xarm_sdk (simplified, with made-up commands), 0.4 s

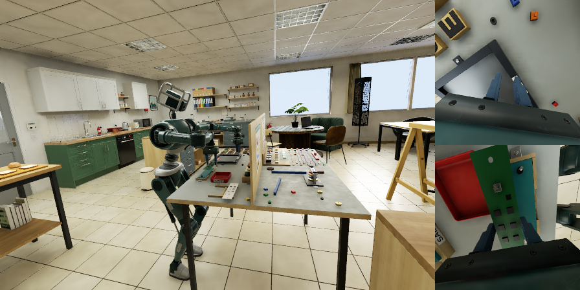R 315 -20 94, 0 0 -100, -100 -1 0, 53. L 429 451 80, 0 0 -100, 70 -71 1, 26. Base. Camera 778 -1339 492, -29 94 -19, 96 28 -7
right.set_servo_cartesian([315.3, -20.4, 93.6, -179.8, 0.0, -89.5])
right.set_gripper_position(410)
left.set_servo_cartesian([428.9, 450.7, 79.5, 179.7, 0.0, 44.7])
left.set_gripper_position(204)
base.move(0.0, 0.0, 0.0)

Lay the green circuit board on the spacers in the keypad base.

right.set_servo_cartesian([315.3, -20.5, 93.6, -179.9, -0.1, -89.5])
right.set_gripper_position(333)
left.set_servo_cartesian([456.3, 547.7, 72.6, 179.9, -0.3, 44.6])
